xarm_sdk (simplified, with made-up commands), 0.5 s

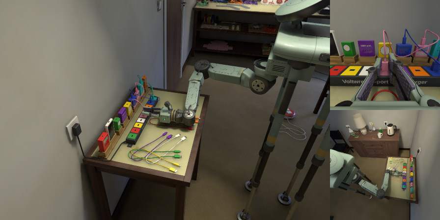R 776 318 59, 98 19 -3, 19 -98 0, 17. Base. Camera 200 1275 872, 35 -73 -58, -90 -43 0
arm.set_servo_cartesian([775.9, 318.4, 59.3, -178.8, -88.3, 9.6])
arm.set_gripper_position(121)
base.move(0.0, 0.0, 0.0)

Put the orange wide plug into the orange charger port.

arm.set_servo_cartesian([763.9, 316.2, 65.7, -181.2, -87.7, 11.9])
arm.set_gripper_position(178)
base.move(0.0, 0.1, 0.0)
